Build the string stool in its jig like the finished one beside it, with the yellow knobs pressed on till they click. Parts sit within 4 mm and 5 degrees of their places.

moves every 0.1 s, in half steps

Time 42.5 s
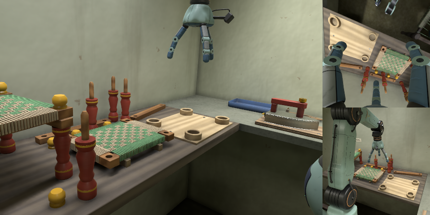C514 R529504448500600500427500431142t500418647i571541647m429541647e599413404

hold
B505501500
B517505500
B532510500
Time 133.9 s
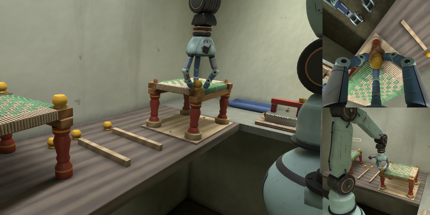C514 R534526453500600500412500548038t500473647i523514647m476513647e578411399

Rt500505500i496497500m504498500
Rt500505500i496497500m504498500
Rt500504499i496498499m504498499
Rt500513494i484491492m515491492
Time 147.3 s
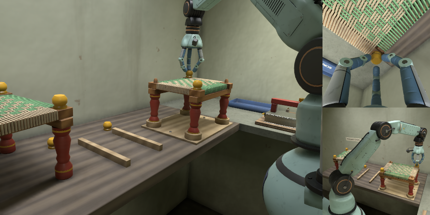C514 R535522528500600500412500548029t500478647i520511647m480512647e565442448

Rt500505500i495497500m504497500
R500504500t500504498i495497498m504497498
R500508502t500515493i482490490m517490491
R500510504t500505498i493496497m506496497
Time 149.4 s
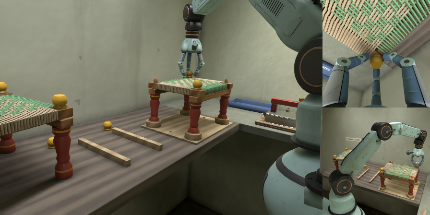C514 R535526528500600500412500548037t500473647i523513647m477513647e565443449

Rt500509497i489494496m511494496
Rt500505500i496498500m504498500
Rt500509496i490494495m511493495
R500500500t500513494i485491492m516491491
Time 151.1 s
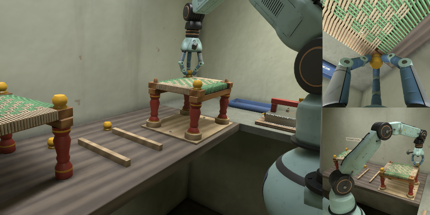C514 R535526528500600500412500548026t500479646i518510646m481511646e565443449

R500500500t500497500i503502500m497502500
R500494500t500495500i504502500m496502500
R500486500t500491500i508504500m493504500
R498480498i506503500m494503500
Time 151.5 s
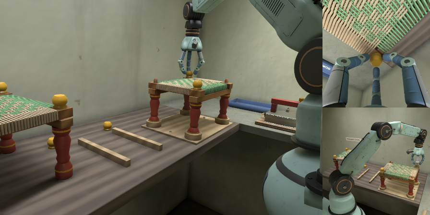C514 R535525528500600500412500548037t500473646i522513646m477513646e565443448

R490470495t500496500
R479466490500498500500t500499500m499501500
R460478482500494500500i501501500
R440498474498492500500
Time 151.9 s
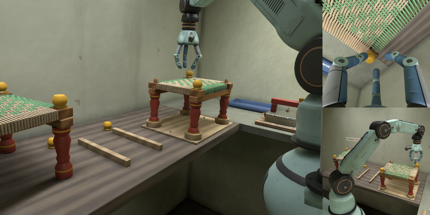C514 R529519525500600500411500545046t500469646i527515646m473516646e564441446

R423518466498492500500
R411532463500492500500
R410534461500490500500
R410536459500490500500
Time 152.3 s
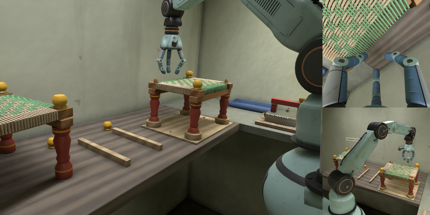C514 R510525517500600500408500539046t500469646i527516646m473516646e555444444

R408536458500490500500
R410534459500490502500
R412534457500490502500
R413536451500490500500
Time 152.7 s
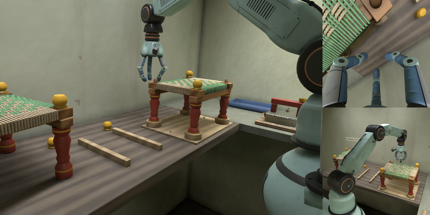C514 R493532508500600500406500533046t500469646i527516646m473516646e546449442

R417536445500490500500
R420536441500490502500
R426534438500490502500
R429534432500490502500
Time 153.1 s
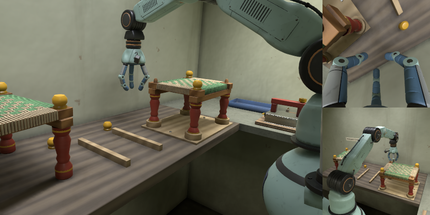C514 R474540493500600500403500525046t500469646i527516646m473516646e537454438

R431536427500490500500
R437534425500490500500
R445530428500490502500
R455526433500492502500
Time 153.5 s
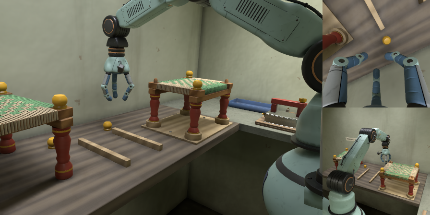C514 R461548477500600500402500518046t500469646i527516646m473516646e529456431

R467520446500494500500
R478514464500496500500
R486510476
R493506487
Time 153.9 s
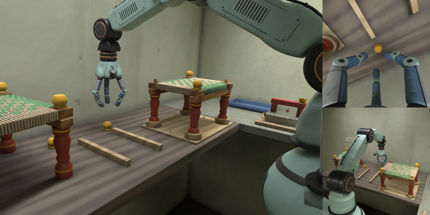C514 R456551470500600500401500515046t500469646i527516646m473516646e526457427

R497502492
hold
R498500498
hold
R500500500
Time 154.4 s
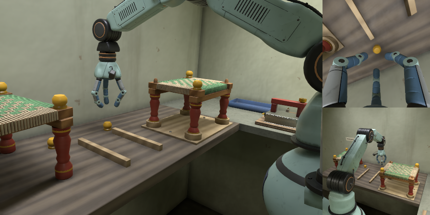C514 R456551469500600500401500515046t500469646i527516646m473516646e526457427

hold
R500502500
R500510500
R500520500500498500500
R498536500
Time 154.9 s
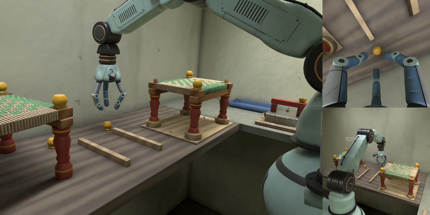C514 R456554469500600500401500515046t500469646i527516646m473516646e525457427

R498548502
R498552502
R498546500
R498542500
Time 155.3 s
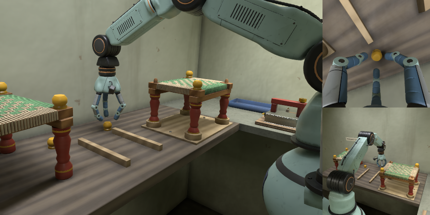C514 R456564469500600500401500515046t500469646i527516646m473516646e523463429

R500538500t500506500i496498500m504497500
R500532500t500512500i491495500m509494500
R500524500m509494500
R500512500t500505500i495497500m504498500
